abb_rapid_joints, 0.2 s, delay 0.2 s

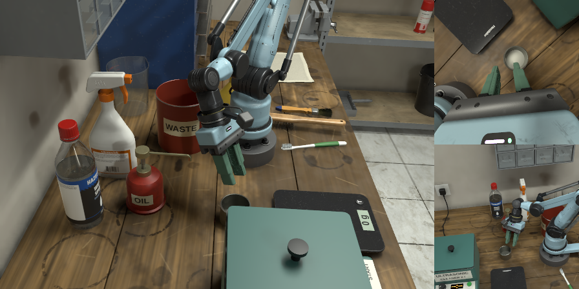R joints -57 -24 126 25 89 90, 37 220 97, -34 25 -91, 56 83 2, 30. Camera 74 904 679, 0 -80 -59, -100 -4 4
MoveAbsJ [-56.5,-24.2,126.0,24.8,88.8,89.8], vmax, fine, tool0;
g_MoveTo 30.4;

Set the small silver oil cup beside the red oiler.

MoveAbsJ [-57.1,-23.1,128.0,24.8,88.6,92.6], vmax, fine, tool0;
